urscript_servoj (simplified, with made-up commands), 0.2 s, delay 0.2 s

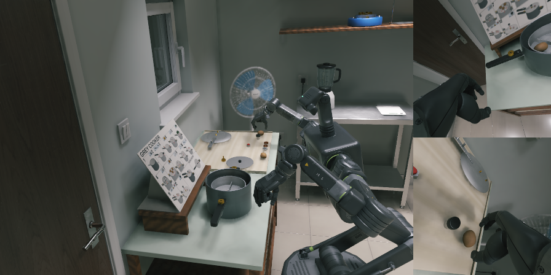R joints 142 121 -98 95 57 -79 -13, 252 -757 70, -15 -31 -94, 90 -43 0, 60, tips 15 9 125, 24 84 125, 6 84 126, -10 40 66, -21 39 60. L joints 123 84 -74 124 86 -93 44, 417 362 204, 0 0 -100, -100 -9 0, 19, tips 15 -23 125, 15 -70 125, 6 -43 75, -10 -40 66, -22 -39 60. Torso joints 155. Base. Camera 604 1409 911, 1 -93 -38, -100 2 -7
right: servoj([2.4788, 2.1085, -1.7087, 1.6541, 0.9962, -1.3768, -0.2296])
right: rq_move(97)
right: set_thumb([0.015, 0.009, 0.125])
right: set_index([0.024, 0.084, 0.125])
right: set_middle([0.006, 0.084, 0.126])
right: set_ring([-0.010, 0.040, 0.066])
right: set_little([-0.021, 0.039, 0.060])
left: servoj([2.1416, 1.4598, -1.2911, 2.1590, 1.5014, -1.6205, 0.7667])
left: rq_move(205)
left: set_thumb([0.015, -0.023, 0.125])
left: set_index([0.015, -0.070, 0.125])
left: set_middle([0.006, -0.043, 0.075])
left: set_ring([-0.010, -0.040, 0.066])
left: set_little([-0.022, -0.039, 0.060])
set_torso([0.155])
set_base([0.000, 0.000, 0.0000])

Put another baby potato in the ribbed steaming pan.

right: servoj([2.4779, 2.1073, -1.7118, 1.6594, 0.9949, -1.3769, -0.2222])
right: rq_move(95)
right: set_thumb([0.015, 0.009, 0.124])
right: set_little([-0.021, 0.040, 0.059])
left: set_index([0.015, -0.070, 0.126])
left: set_ring([-0.010, -0.040, 0.067])
left: set_little([-0.021, -0.040, 0.059])
set_base([0.000, 0.000, 0.0004])
